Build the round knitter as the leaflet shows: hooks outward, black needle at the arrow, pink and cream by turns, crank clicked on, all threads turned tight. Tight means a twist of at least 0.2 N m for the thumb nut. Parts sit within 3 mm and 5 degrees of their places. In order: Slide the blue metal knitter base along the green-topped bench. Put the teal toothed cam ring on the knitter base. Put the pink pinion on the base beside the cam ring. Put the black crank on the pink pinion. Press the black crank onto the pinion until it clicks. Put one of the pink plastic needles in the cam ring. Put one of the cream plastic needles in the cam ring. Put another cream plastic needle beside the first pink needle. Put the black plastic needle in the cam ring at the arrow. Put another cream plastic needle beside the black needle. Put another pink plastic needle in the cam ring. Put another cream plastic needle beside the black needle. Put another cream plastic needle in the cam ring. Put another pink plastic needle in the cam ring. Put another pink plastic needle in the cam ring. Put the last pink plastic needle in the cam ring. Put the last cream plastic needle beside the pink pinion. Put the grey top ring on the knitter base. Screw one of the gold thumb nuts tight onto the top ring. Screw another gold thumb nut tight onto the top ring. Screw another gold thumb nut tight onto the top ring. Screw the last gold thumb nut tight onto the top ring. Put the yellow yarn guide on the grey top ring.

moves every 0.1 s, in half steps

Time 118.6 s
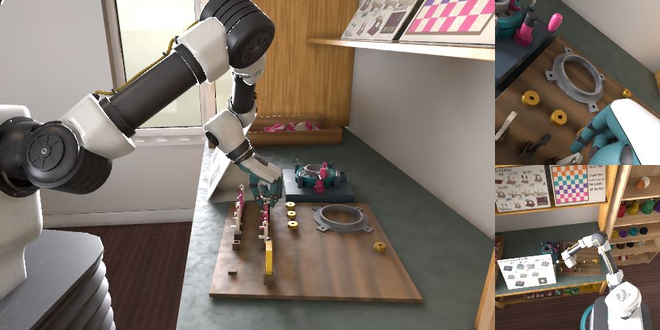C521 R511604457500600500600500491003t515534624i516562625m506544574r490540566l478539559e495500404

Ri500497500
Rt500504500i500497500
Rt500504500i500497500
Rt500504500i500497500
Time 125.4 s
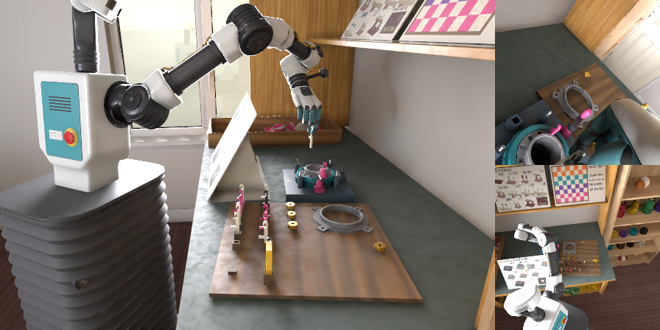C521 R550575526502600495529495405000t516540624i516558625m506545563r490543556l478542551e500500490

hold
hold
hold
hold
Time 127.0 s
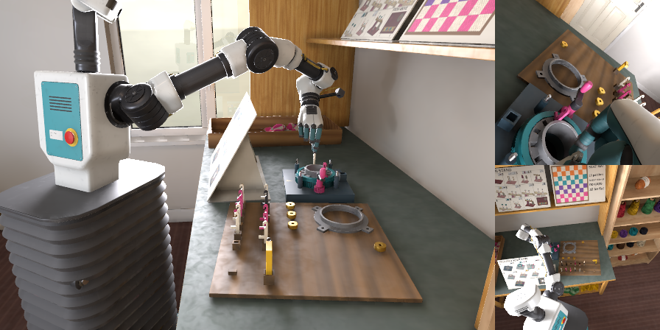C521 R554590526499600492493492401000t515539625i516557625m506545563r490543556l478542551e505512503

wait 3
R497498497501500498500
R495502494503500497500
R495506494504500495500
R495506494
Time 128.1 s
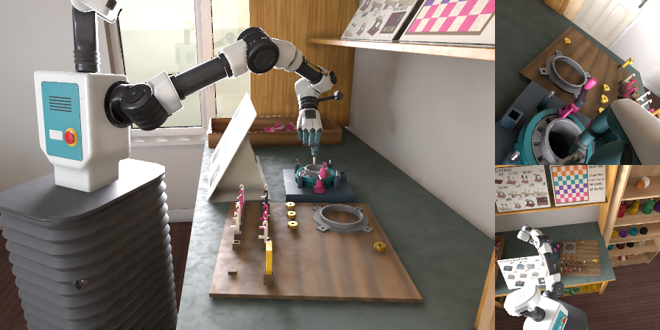C521 R553593526502600494492494400000t515539625i516557625m506545563r490543556l478542551e506513502

R496508499
R498508499
R498508499
R498508499
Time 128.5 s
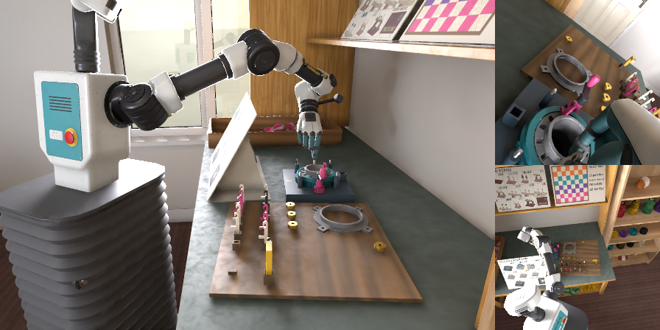C521 R554596526502600494492494400000t515539625i516557625m506545563r490543556l478542551e506514502

R496508499
R497508497
R497508497
R496508499
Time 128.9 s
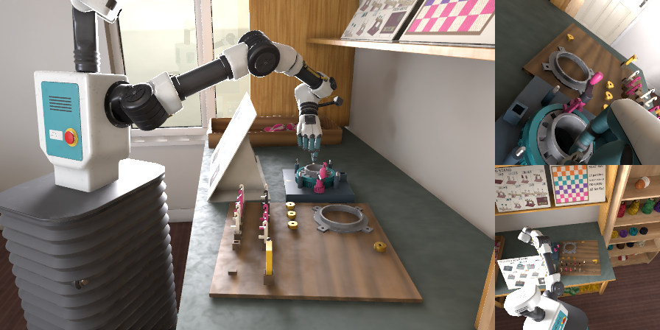C521 R554598525502600494493494400000t515539625i516557625m506545563r490543556l478542551e506515503

R496506499
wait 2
Rt501508497i501492497
Rt500503499i500497499
Rt500499500i500501500
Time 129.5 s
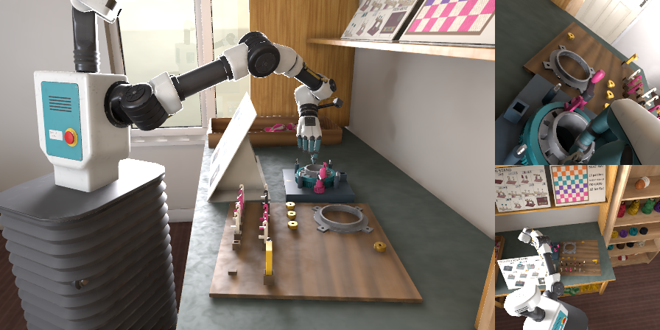C521 R553599525502600494493494400000t515539624i516558625m506545563r490543556l478542551e506515503

R498498499t500497500i500503500
Rt500495500i500505500
Rt500491500i499507500m500498503r500500503l500498504
Rt500493500i499504500m500499503r500499504l500499503
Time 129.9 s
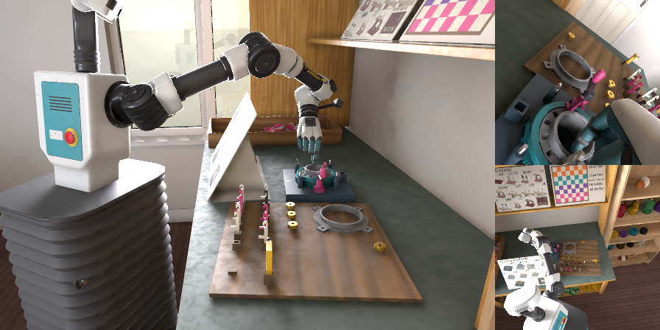C521 R554599526502600494492494400005t515534624i516563625m506545563r490543556l478541551e506515503

Rt500496500i499500500m500499507r500498507l501498506
R496496499r500499504l501499503
Rr499500504l500500502
Rm500500502r500500502l500500502
Rt500501500m500500502r500500502
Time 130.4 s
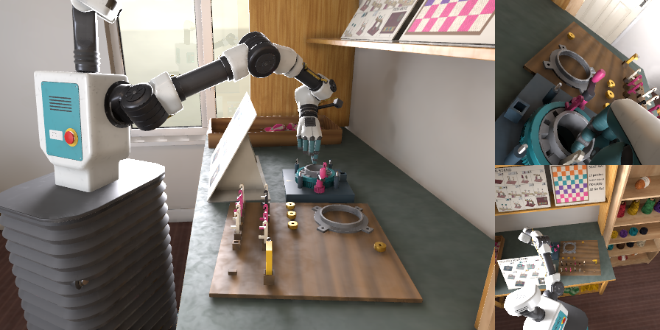C521 R554599526502600494493494400008t515530624i515563625m507543571r490541564l478539557e506515503

Rm500500502r500500502
Rm500500502r500500502l500500502
R496482499m500500502r500499501
R496456499m500500502l501500501
R496434499
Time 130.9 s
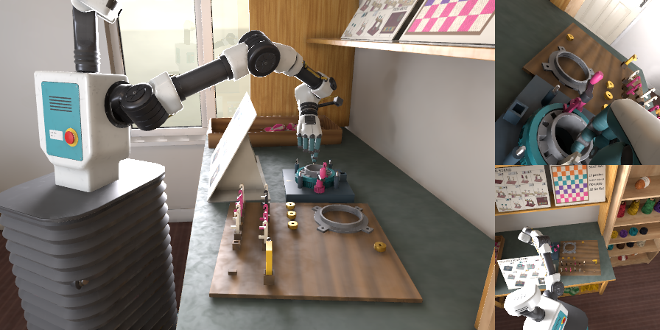C521 R554597526502600494493494400007t515531624i515563625m507543573r490540566l478539560e506514502

R497426497
R497440497
R498466499
hold
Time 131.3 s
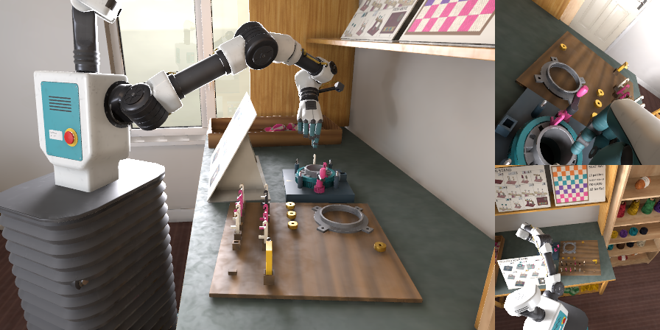C521 R553586525502600494493494400007t515531624i515563625m507543574r490540566l479539559e505509500

hold
hold
hold
B501502495
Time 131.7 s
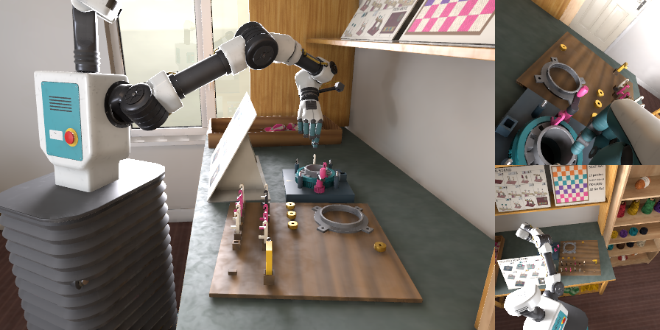C521 R554586525502600494492494400007t515531624i515563625m507543574r490540566l479539559e505509500

B503505487
B505509477
B507512467
B509516458
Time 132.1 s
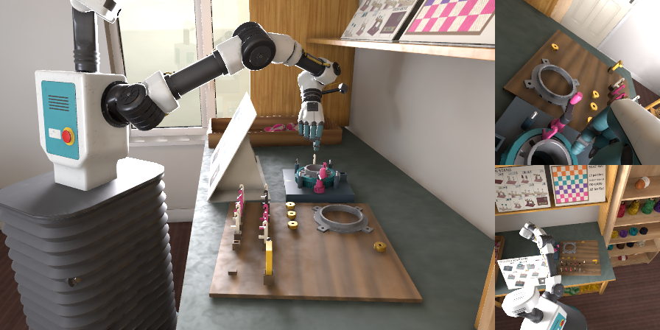C521 R553586518501600494487494401007t515531624i515563625m507543574r490540566l479539559e503509496

B511519450
B513522441
B516525433
B517527428
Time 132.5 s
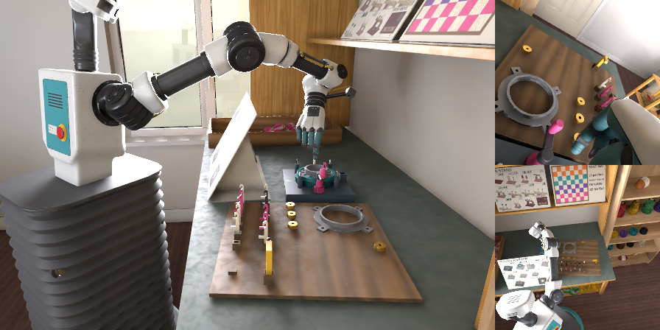C521 R550586500500600494471494405007t515531624i515563625m507543574r490540566l479539559e496509486

B518528424
B519529419
B520530417
B520531415
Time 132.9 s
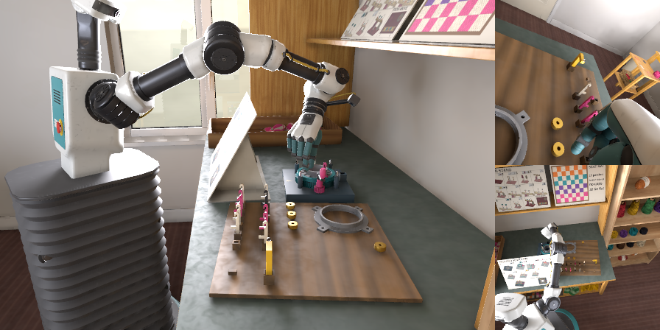C521 R539586472499600494447494415007t515531624i515563625m507543574r490540566l479539559e485509474

B520532414
B520532414
B520531416
B519529419
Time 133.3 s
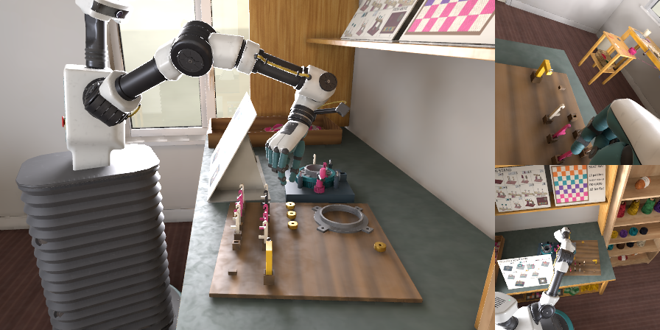C521 R522586449497600494428494430007t515531624i515563625m507543574r490540566l479539559e470509464

R498496501 B518528423
B516526429
B515524436
B513521442
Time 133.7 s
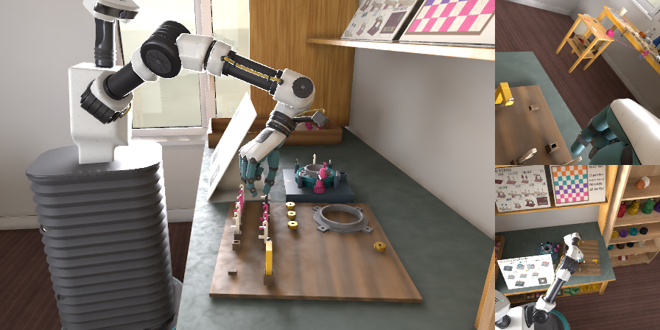C521 R505586434496600495416494446007t515531624i515563625m507543574r490540566l479539559e456509458

B511519450
B509516458
B507512469
B505508478
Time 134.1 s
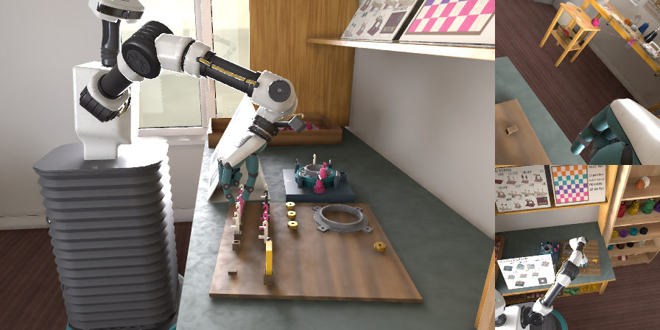C521 R494586427496600495411494456007t515531624i515563625m507543574r490540566l479539559e447509456

B502504488
hold
hold
hold
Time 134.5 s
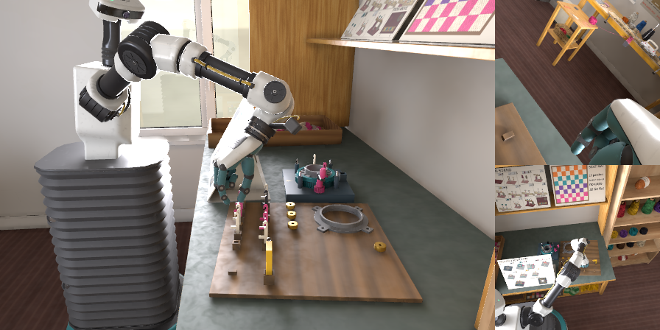C521 R492586426496600495410494457007t515531624i515563625m507543574r490540566l479539559e445509456

hold
R494496508501474499500
R491496511503448497500
R490494515503432497500
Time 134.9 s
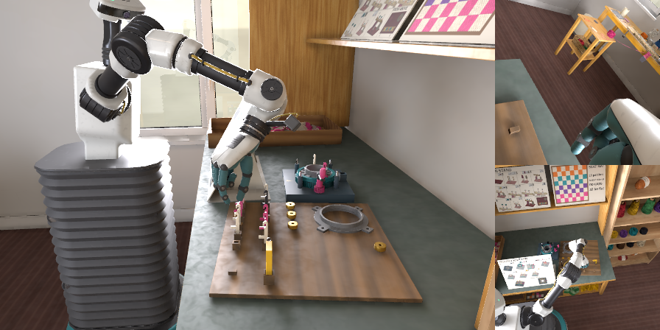C521 R491586427498600496421496439007t515531624i515563625m507543574r490540566l479539559e442507455

R491496520503430497500
R496496525504430499500
R502498531504432499500
R505502537503432500500
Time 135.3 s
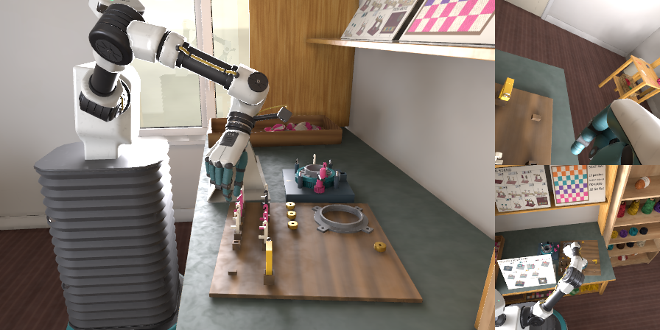C521 R491586432500600498457498410007t515531624i515563625m507543574r490540566l479539559e433501451

R506512538503434500500
R505538534503446500500
R502562526503462500500
R500570517501480499500
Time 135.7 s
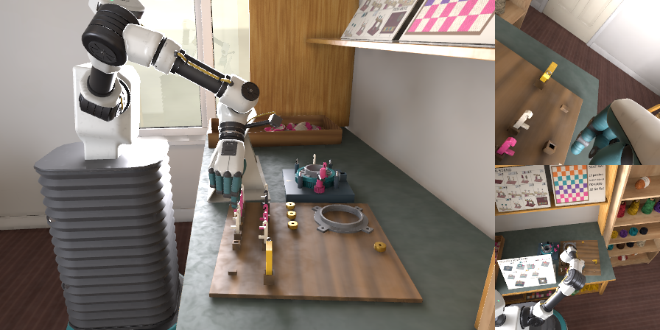C521 R492595438500600500489500401007t515531624i515563625m507543574r490540566l479539559e430502449

R498556507
R497530503
R496508501500500500500
hold
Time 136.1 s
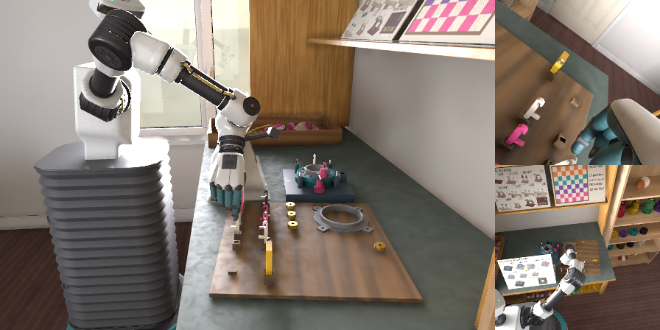C521 R492601438500600500491500400007t515531624i515563625m507543574r490540566l479539559e433504449

hold
hold
Rt500505500i501496500
hold
Rt500505500i501495500
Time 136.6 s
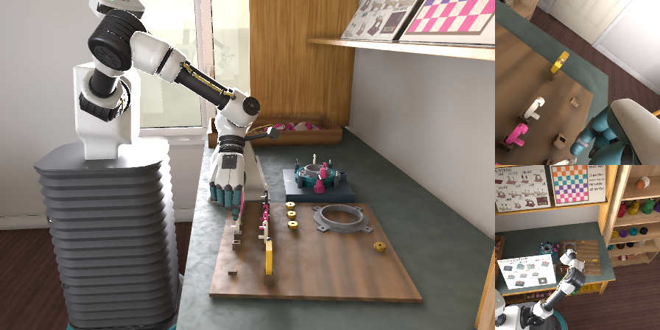C521 R492601438500600500491500400002t515534625i516560625m507543574r490540566l479539559e433504449

Rt500505500i500495500
Rt500505500
Rt499505500i500495500
hold
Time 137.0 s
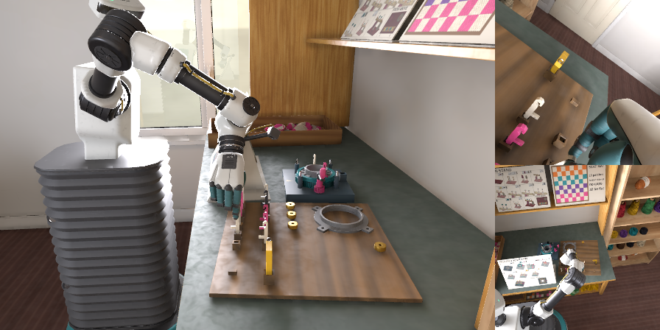C521 R492601438500600500491500400000t515539625i516556626m507543574r490540566l479539559e433504449

Rt500504498i501495498
Rt501508496i501492496m500500498r500501498l500500498
Rt502512495i502489495m500500497r500500497
Ri502490496m500500497r500500497l501500497
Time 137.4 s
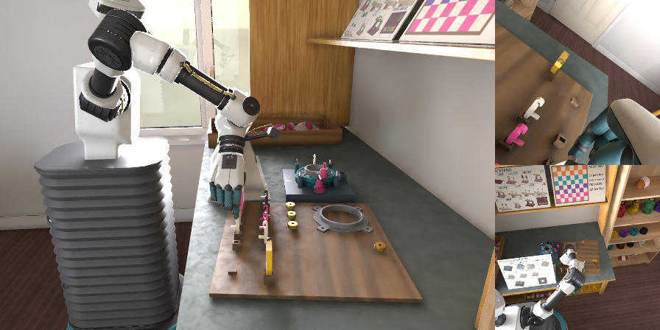C521 R492601438500600500491500400000t515539624i516555625m507543572r490541564l479539558e433504449

Rt502511497m500500497r500500497
Rm500500497r500500497l501500498
Rm500500497r500500497l500500498
hold
Rm500500497r500500497l500500498
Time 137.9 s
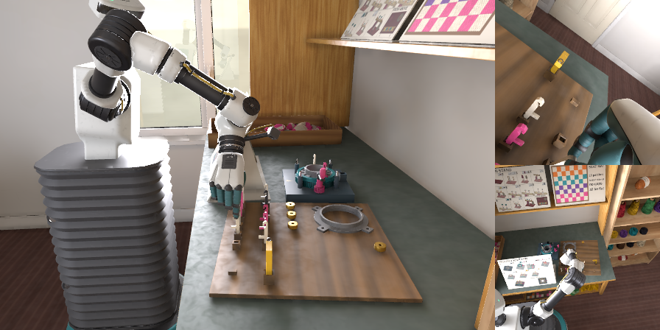C521 R492601438500600500491500400000t515540624i517555625m507543568r490540560l479539555e433504449

R500492503
R500486503m500500497r500501498l500501498
R499478501
R499474501m500501498r499501499l500501498
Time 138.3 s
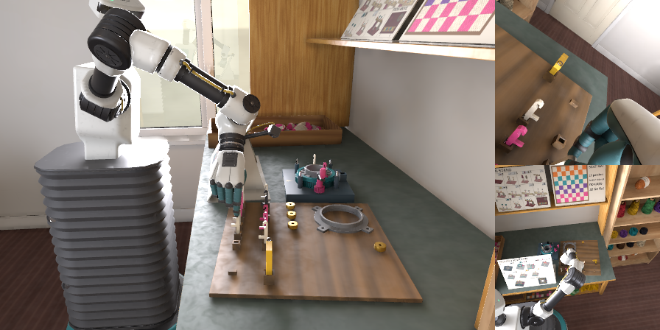C521 R493599438500600500491500400000t515540624i517555625m507543565r491541558l479540552e432504449

R497470503
R497462503m500501498r499501499l500501499
R497444503
R497422500500502500500
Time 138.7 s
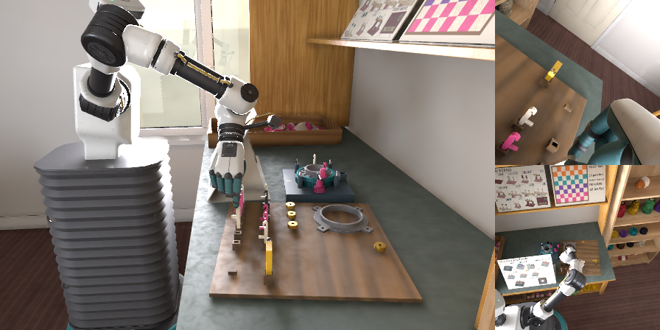C521 R492592438500600500491500400000t515540624i517555625m507545563r490542557l478541551e429502449

R496400501500508500500r500501499
R492394500500518500500
R486418500500538500500
R480452499499556501500
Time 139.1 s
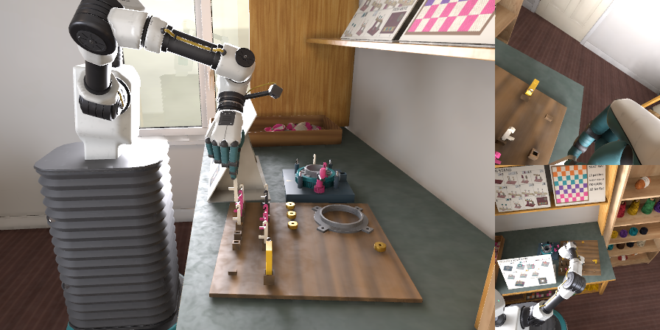C521 R491574438501600500479500402000t515540624i517555625m507545563r490542556l478541551e423495451

R479478504499566501500
R479486509499570501500
R481492515500568500500
R481494521500570500500
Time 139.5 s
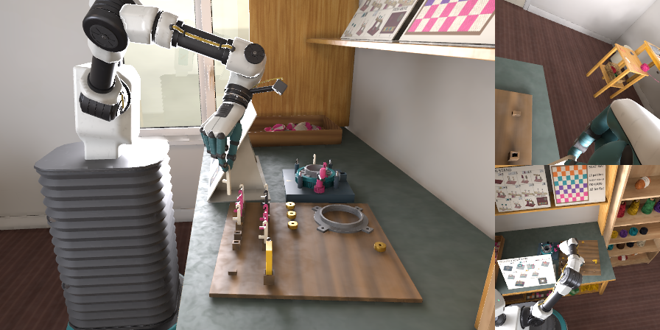C521 R488572439500600499438499422000t515540624i517555625m507545563r490542556l478541551e430495455

R485496525500568500500
R489496529499570501500
R495496532499570501500t503510496
R500496535500570500500
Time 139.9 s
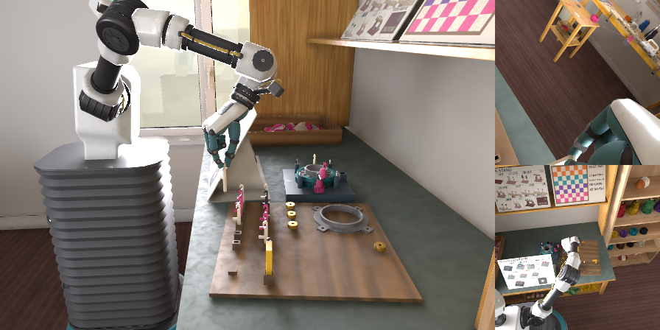C521 R486571444499600499409498458000t516540624i517555625m507545563r490542556l478541551e436497457

R506496538501568501500
R509498541501568501500
R516498543500568500500
R521498543500570500500
